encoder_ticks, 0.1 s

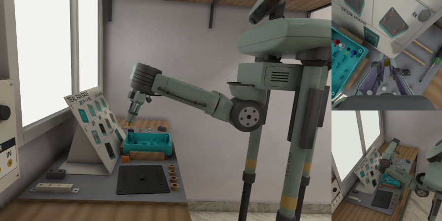R joints 1 106 90 91 91 100 56, 662 -359 882, 29 18 -94, 55 -84 1, 11. Torso joints 586. Base. Camera 537 751 1144, -5 -98 -19, -100 4 6
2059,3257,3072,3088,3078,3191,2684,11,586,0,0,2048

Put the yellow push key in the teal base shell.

1973,3270,3056,3159,3037,3220,2592,7,586,0,0,2048
